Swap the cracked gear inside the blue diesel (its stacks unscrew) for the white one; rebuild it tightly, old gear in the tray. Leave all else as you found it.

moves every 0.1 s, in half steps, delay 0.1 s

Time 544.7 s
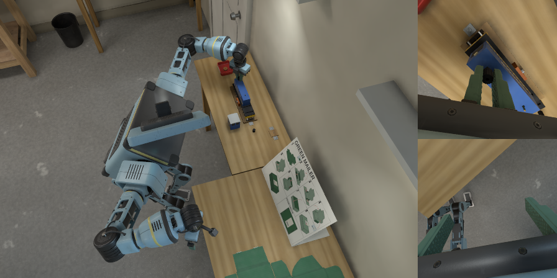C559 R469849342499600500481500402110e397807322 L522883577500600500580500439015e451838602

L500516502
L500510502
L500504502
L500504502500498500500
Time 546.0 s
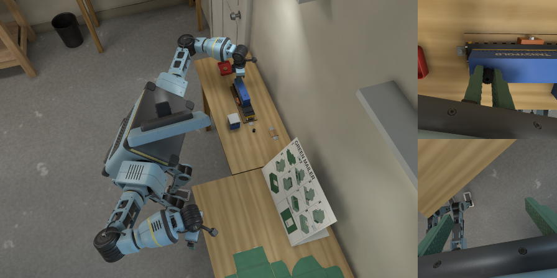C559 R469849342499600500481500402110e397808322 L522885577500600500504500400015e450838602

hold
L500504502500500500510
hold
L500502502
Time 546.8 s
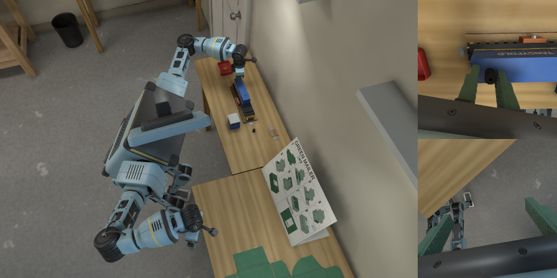C559 R469849342499600500481500402110e397808322 L521886578500600500503500400025e449838602

L501500492
L526500496
L540500501
L530500504
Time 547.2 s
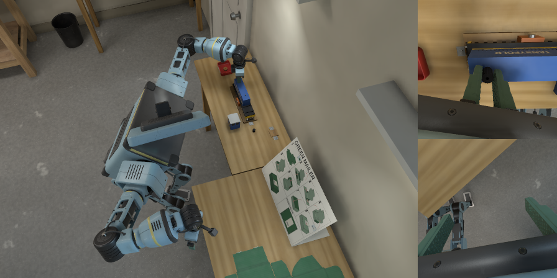C559 R469849342499600500481500402110e397808322 L523886577500600500503500400017e450838602

L499500508
L468498508
L456500501
L468500498
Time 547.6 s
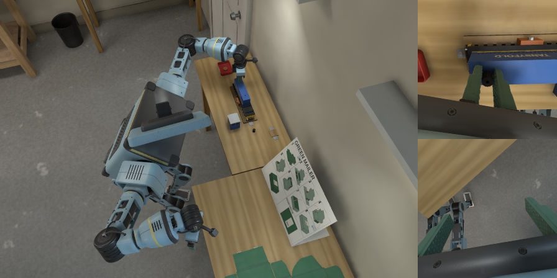C559 R469849341499600500481500402110e396808322 L522886577500600500503500400018e450838602

L500500494
L530500496
L542502501
L530502506
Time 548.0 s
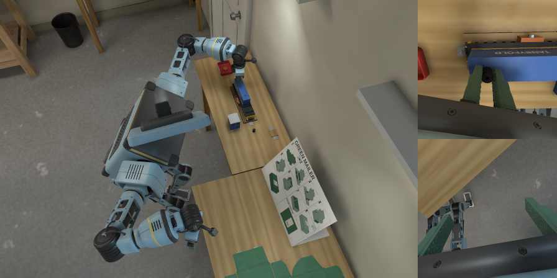C559 R469849342499600500481500402110e397808322 L523886577500600500503500400017e450838602

L497500508
L468498506
L456500501e460488509
L468500498
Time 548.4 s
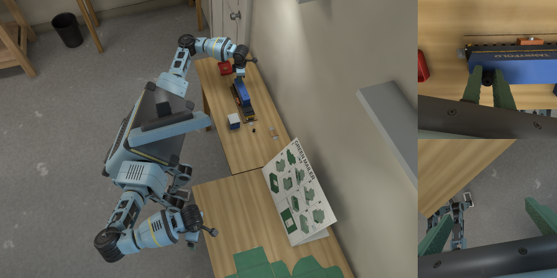C559 R469849341499600500481500402110e396808322 L522886577500600500503500400017e450838602

L500500496
L530500494
L542500499
L530500506
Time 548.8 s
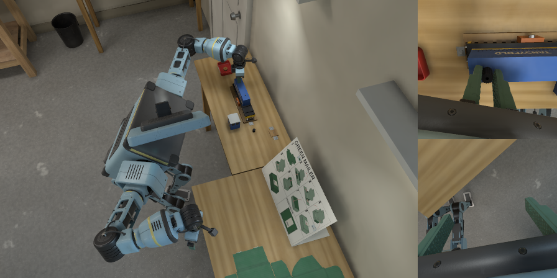C559 R469849342499600500481500402110e397808322 L523886577500600500503500400017e450839602

L497500508
L468500506
L456500501
L468500498
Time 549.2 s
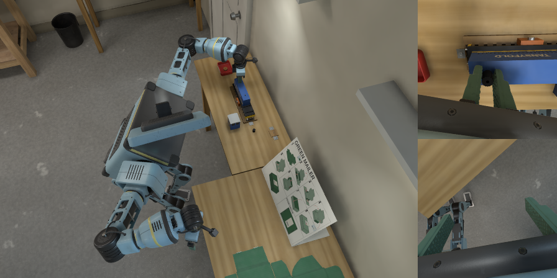C559 R469849341499600500481500402110e397808322 L522886577500600500503500400017e450839602

L500500494
L530500494
L542500501
L530500506
